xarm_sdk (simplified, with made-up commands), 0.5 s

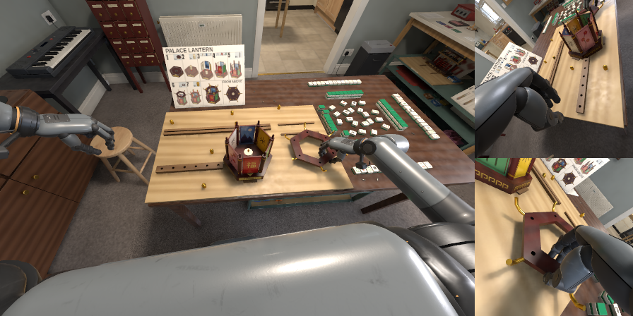R 432 -454 61, 3 -1 -100, 90 44 2, 28, tips 16 25 123, 26 70 124, 6 70 124, -13 41 57. L 451 346 265, 1 0 -100, -57 82 -1, 17, tips 16 -30 124, 25 -63 125, 6 -64 124, -13 -40 66. Base. Head -8 58. Camera 119 -10 645, 53 -8 -84, -14 -99 0
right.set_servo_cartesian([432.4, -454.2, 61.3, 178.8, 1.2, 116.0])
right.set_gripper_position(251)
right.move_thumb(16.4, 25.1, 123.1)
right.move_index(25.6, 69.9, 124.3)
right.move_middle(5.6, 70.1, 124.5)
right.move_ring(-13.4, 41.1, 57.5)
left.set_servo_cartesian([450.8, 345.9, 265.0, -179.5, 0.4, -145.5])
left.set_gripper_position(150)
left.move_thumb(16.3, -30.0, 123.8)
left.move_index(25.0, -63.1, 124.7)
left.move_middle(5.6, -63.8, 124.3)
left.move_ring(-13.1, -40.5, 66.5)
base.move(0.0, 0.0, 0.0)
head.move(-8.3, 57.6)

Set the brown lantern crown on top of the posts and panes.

right.set_servo_cartesian([432.5, -435.5, 103.2, 178.2, 1.4, 119.6])
right.set_gripper_position(119)
right.move_thumb(20.6, 57.0, 111.3)
right.move_index(24.6, 53.6, 119.4)
right.move_middle(5.6, 53.7, 118.3)
right.move_ring(-13.2, 41.2, 57.3)
left.set_servo_cartesian([450.6, 346.1, 265.0, -179.5, 0.4, -145.5])
left.set_gripper_position(145)
left.move_thumb(16.4, -30.7, 123.4)
left.move_index(24.7, -63.1, 124.8)
left.move_ring(-13.3, -40.2, 65.9)
